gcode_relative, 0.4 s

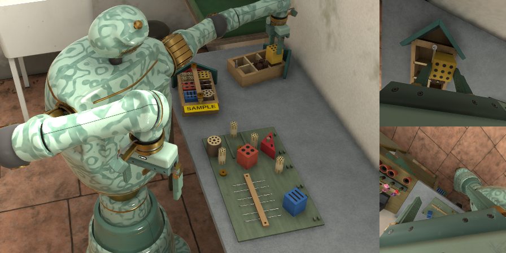R 440 -261 456, -1 0 -100, -96 -26 1, 110. L 114 807 127, 0 0 -100, 89 -45 0, 51. Base. Camera 968 -748 1262, -48 57 -67, 77 64 -2

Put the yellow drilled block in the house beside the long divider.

T2 G91 G1 X-0.5 Y-0.3 Z-9.8 A0.0 B0.0 C0.0 S45.0
